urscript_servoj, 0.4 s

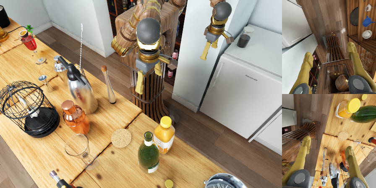R joints 154 -13 -61 85 30 -92 -56, 377 -428 1323, 0 1 -100, 0 -100 -1, 100. L joints 154 -8 38 81 -11 -74 41, 430 -13 1223, 0 1 -100, 0 -100 -1, 100. Torso joints 450. Camera 665 -781 1828, -42 45 -79, 76 65 -4
servoj([2.6889, -0.2268, -1.0627, 1.4792, 0.5198, -1.6101, -0.9760]) # right
rq_move(0) # right
servoj([2.6913, -0.1469, 0.6654, 1.4072, -0.1886, -1.2859, 0.7135]) # left
rq_move(0) # left
set_torso([0.450])

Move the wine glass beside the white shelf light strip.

servoj([2.6891, -0.2221, -1.0689, 1.4557, 0.5180, -1.6307, -0.9720]) # right
servoj([2.6925, -0.1432, 0.6701, 1.3911, -0.1918, -1.3053, 0.7140]) # left
set_torso([0.429])
